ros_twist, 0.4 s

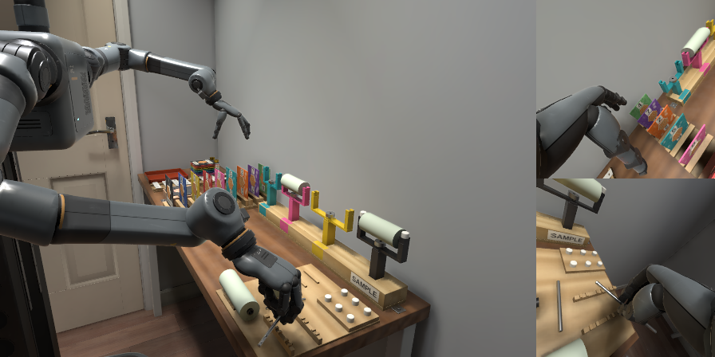R 506 -480 63, 11 -4 -99, 75 -65 11, 0, tips 17 39 123, 24 56 124, 6 55 125, -13 42 57. L 560 290 253, 0 0 -100, -99 12 0, 96, tips 17 13 122, 29 -106 123, 6 -107 125, -18 -107 121. Base. Camera 325 -980 476, 28 92 -29, 96 -28 2

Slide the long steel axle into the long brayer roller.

right_twist: {linear: {x: -0.053, y: -0.022, z: -0.004}, angular: {x: -0.12, y: -0.16, z: 0.98}}
right_gripper: {position: 0.000}
right_thumb: {thumb_x: 0.000, thumb_y: 0.000, thumb_z: 0.000}
right_index: {index_x: 0.000, index_y: 0.000, index_z: 0.000}
right_middle: {middle_x: 0.000, middle_y: 0.000, middle_z: 0.000}
right_ring: {ring_x: 0.000, ring_y: 0.000, ring_z: 0.000}
left_twist: {linear: {x: 0.000, y: 0.000, z: 0.000}, angular: {x: 0.00, y: 0.00, z: 0.00}}
left_gripper: {position: 0.096}
left_thumb: {thumb_x: 0.000, thumb_y: 0.000, thumb_z: 0.000}
left_index: {index_x: 0.000, index_y: 0.000, index_z: 0.000}
left_middle: {middle_x: 0.000, middle_y: 0.000, middle_z: 0.000}
left_ring: {ring_x: 0.000, ring_y: 0.000, ring_z: 0.000}
cmd_vel: {linear: {x: 0.000, y: 0.000}, angular: {z: 0.000}}
